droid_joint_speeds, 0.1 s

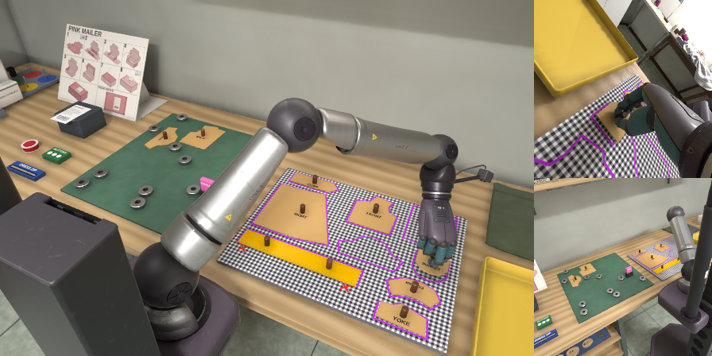R joints 26 55 -25 58 -13 85 116, 440 -431 51, 0 1 -100, -92 -38 0, 4, tips 15 36 124, 24 54 125, 6 57 125, -10 43 56, -22 42 51. Torso joints 563. Base. Camera -260 -371 746, 70 36 -61, 45 -89 -1

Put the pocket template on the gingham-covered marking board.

[-0.01, 0.03, 0.01, 0.01, -0.02, -0.06, -0.04, 1.00, 0.000, 0.000, 0.000, 0.000, 0.000, 0.000, 0.000, 0.000, 0.000, 0.000, 0.000, 0.000, 0.000, 0.000, 0.000, 0.000, 0.000, 0.000, 0.00]
